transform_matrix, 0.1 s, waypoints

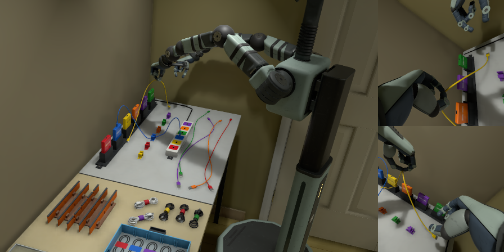R 695 -73 219, -16 43 -89, 94 35 0, 13, tips 13 21 104, 13 57 105, 5 37 62, -8 34 56. L 702 117 238, 11 13 -99, -93 36 -6, 0, tips 15 -33 91, 16 -44 92, 6 -38 53, -8 -36 47. Base. Camera -409 1541 945, 47 -75 -46, -82 -57 10
right matrix: -0.308 0.938 -0.160 0.695 0.833 0.347 0.431 -0.073 0.459 -0.001 -0.888 0.219; gripper: 0.013; thumb: 0.013 0.021 0.104; index: 0.013 0.057 0.105; middle: 0.005 0.037 0.062; ring: -0.008 0.034 0.056
left matrix: -0.345 -0.932 0.113 0.702 -0.925 0.358 0.128 0.117 -0.160 -0.060 -0.985 0.238; gripper: 0.000; thumb: 0.015 -0.033 0.091; index: 0.016 -0.044 0.092; middle: 0.006 -0.038 0.053; ring: -0.008 -0.036 0.047
base: 0.000 0.000 0.000

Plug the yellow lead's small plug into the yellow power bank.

right matrix: -0.314 0.936 -0.158 0.695 0.834 0.352 0.426 -0.073 0.454 0.002 -0.891 0.219; gripper: 0.014; thumb: 0.012 0.021 0.104; ring: -0.008 0.033 0.055
left matrix: -0.528 -0.834 0.162 0.698 -0.824 0.549 0.139 0.113 -0.205 -0.060 -0.977 0.296; thumb: 0.016 -0.040 0.087; index: 0.017 -0.037 0.088; middle: 0.006 -0.037 0.053; ring: -0.008 -0.035 0.048
